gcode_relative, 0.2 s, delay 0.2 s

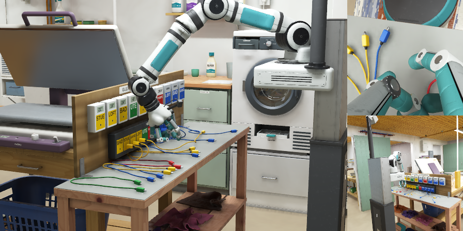R 456 274 96, -41 -40 -82, 59 57 -57, 39, tips 0 28 100, 19 -6 147, 16 22 108, -16 22 108, -20 -6 146. Base. Camera -345 2207 562, 38 -91 -18, -92 -38 0

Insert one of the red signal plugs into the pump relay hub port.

G91 G1 X-1.9 Y7.5 Z-2.3 A-0.2 B-0.2 C-8.2 S38.6
